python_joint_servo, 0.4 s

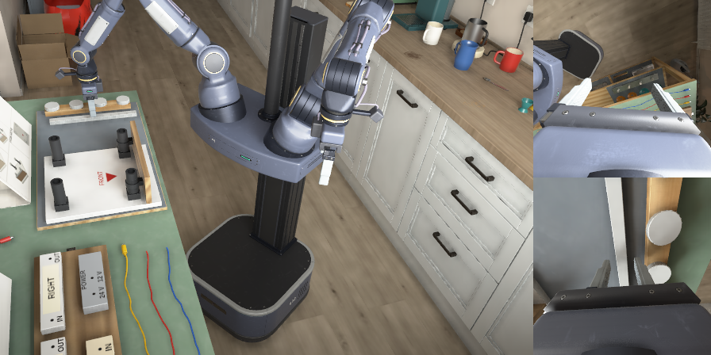R joints 35 31 -26 100 3 35 -24, 301 -546 892, 0 0 -100, -56 -83 0, 43. L joints 20 0 0 89 -19 84 101, 355 416 1196, 0 0 -100, 87 50 0, 110. Torso joints 583. Base. Camera 1200 806 1879, -65 -42 -63, -60 79 9
right.servo_j([0.608, 0.545, -0.450, 1.738, 0.054, 0.612, -0.417])
right.gripper.move(0.043)
left.servo_j([0.348, -0.002, 0.007, 1.558, -0.327, 1.469, 1.765])
left.gripper.move(0.110)
torso.move(0.583)
base.move(0.000, 0.000, 0.000)

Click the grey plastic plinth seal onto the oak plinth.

right.servo_j([0.640, 0.602, -0.427, 1.731, 0.075, 0.559, -0.432])
